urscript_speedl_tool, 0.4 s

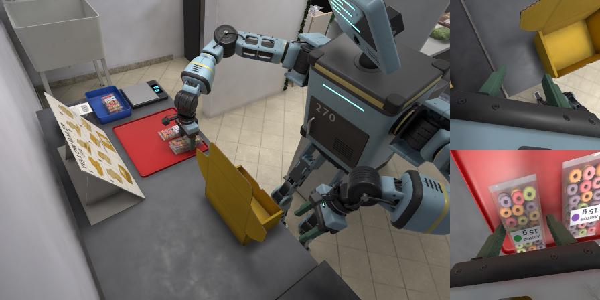R -91 842 848, 0 100 0, -57 0 82, 75. L 269 669 377, -43 90 0, 0 0 100, 65. Base. Camera 1734, 6 72 69, 100 -9 0

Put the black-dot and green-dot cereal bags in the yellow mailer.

speedl(in_tool([-0.001, -0.001, 0.019, 0.00, 0.00, 0.03]), a=5) # right
rq_move(173) # right
speedl(in_tool([0.000, 0.000, 0.000, 0.00, 0.00, 0.00]), a=5) # left
rq_move(104) # left
set_base([0.000, 0.000, 0.000])
